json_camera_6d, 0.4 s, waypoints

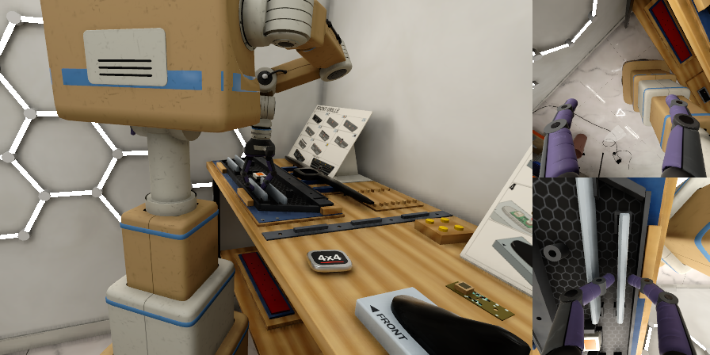R -27 26 941, -7 96 27, -94 2 -33, 18, tips 0 -18 146, 0 17 146. L -400 -155 1066, -4 96 27, 95 12 -30, 126, tips 0 75 146, 0 -74 147. Base. Camera 328, 3 -96 -27
{"right": {"position": [-0.027, 0.026, 0.941], "rotation": [0.322, 0.276, -0.906, -0.944, 0.019, -0.330], "gripper": 0.018, "thumb": [0.000, -0.018, 0.146], "index": [0.000, 0.017, 0.146]}, "left": {"position": [-0.400, -0.155, 1.066], "rotation": [0.324, -0.247, 0.913, 0.945, 0.120, -0.303], "gripper": 0.126, "thumb": [0.000, 0.075, 0.146], "index": [0.000, -0.074, 0.147]}, "base": [0.000, 0.000, 0.000]}

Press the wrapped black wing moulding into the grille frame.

{"right": {"position": [-0.010, -0.014, 0.950], "rotation": [0.187, 0.278, -0.942, -0.980, -0.011, -0.198], "gripper": 0.105, "thumb": [0.000, -0.065, 0.146], "index": [0.000, 0.065, 0.146]}, "left": {"position": [-0.400, -0.154, 1.065], "rotation": [0.324, -0.247, 0.913, 0.945, 0.119, -0.303], "gripper": 0.126, "thumb": [0.000, 0.075, 0.146], "index": [0.000, -0.074, 0.147]}, "base": [0.000, 0.000, 0.000]}
